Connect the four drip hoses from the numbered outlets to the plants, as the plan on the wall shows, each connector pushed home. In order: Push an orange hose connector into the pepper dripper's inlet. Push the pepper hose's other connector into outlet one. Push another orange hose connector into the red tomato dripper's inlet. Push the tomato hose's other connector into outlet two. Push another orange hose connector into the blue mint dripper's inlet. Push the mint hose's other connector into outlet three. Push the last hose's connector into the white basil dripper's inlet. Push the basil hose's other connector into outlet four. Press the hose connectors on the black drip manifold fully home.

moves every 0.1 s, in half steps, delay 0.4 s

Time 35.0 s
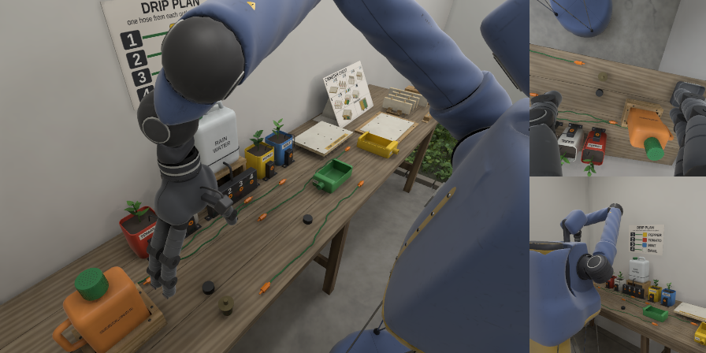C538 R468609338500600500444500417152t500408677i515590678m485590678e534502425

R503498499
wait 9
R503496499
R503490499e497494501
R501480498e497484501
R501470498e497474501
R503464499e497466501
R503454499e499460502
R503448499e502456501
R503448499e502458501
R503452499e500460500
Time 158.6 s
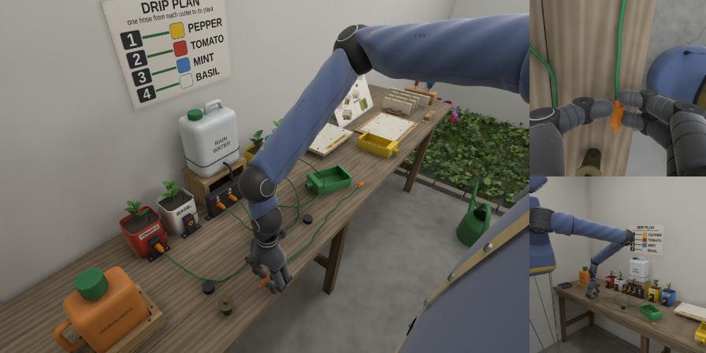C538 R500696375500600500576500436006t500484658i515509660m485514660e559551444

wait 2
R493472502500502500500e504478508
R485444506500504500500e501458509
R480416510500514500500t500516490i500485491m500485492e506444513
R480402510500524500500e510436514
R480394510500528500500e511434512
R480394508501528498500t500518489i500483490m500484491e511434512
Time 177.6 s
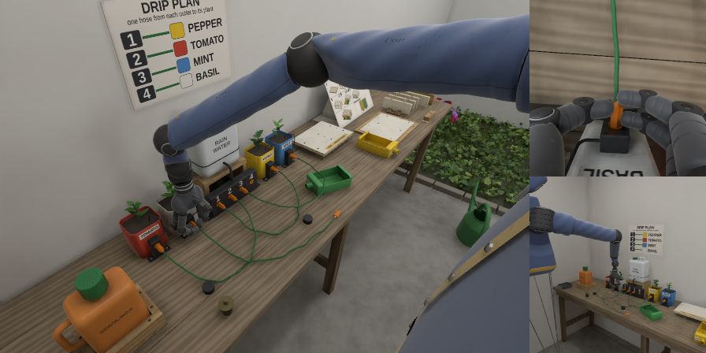C538 R437693425504600496433500426005t500484658i515508660m485514660e527551424

hold
Rt500521486m500481489
Rt500516490i500487491m500486492
R501492498t500506497i500499497m500495497
R503476497t500491502i500515500m500509500e497484501
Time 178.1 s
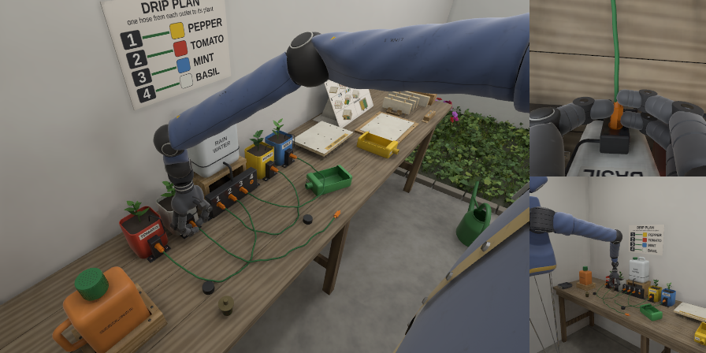C538 R437693425504600496433500426005t500484658i515508660m485514660e527551424

R510456495500504500500t500489502i500517499m500511499
R534446500500514500500t500488502i500515499m500511499
R561452507500524500500t500496499i500506500m500505500
R580466511498530499500m500501500
R590478515498534499500m500499500e583496556
R598488517500534500500t500501500i500499500e590498554
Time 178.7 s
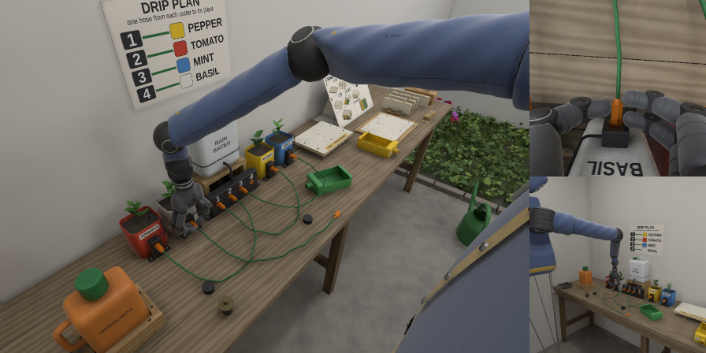C538 R438689425504600496432500426020t500478659i515519660m485520660e529547426

R600492516502534501500e599502551
R603494515502532501500e596506546
R604498515503532499500e596504540
R602498516503532499500
R603498519502532501500
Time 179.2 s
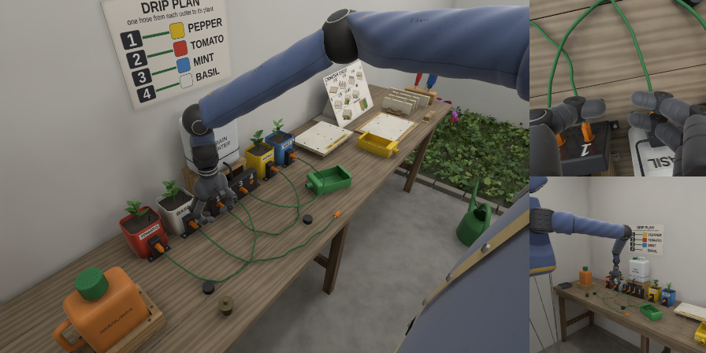C538 R459681428502600496415500448029t500474658i515525660m485525660e552542442

R604500517502532501500
R602498516503532499500e594500522
R602496516503532499500
R600496516501532498500
R602498516501532498500
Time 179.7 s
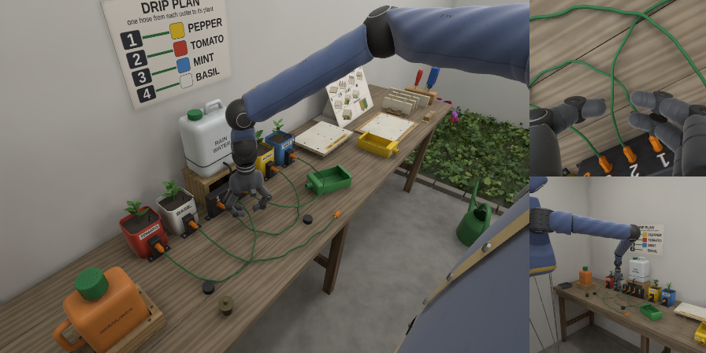C538 R487680433500600498403500476028t500474659i515525660m485525660e580543453

R601498518500532500500e601502506
R602498516498532499500e598496503
R602498516498532499500e601494499
R602498516500532500500
R601498518501532498500
